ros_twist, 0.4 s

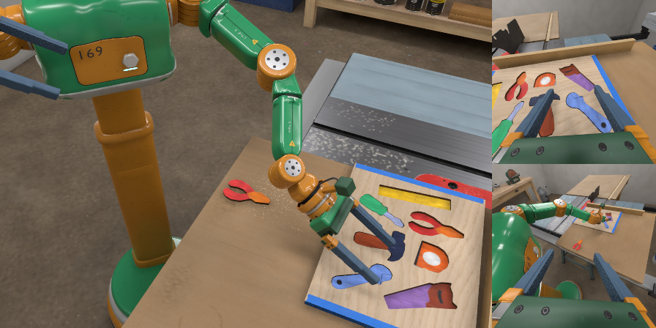R 269 -85 381, 9 82 -56, 94 -26 -24, 80. L 577 365 77, 66 55 -52, 64 -77 1, 80. Camera 921 -17 768, -66 25 -71, 34 94 0

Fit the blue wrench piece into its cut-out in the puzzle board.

right_twist: {linear: {x: -0.001, y: 0.001, z: 0.000}, angular: {x: 0.00, y: 0.00, z: 0.00}}
right_gripper: {position: 0.080}
left_twist: {linear: {x: -0.046, y: -0.036, z: 0.120}, angular: {x: 0.00, y: 0.00, z: 0.00}}
left_gripper: {position: 0.080}
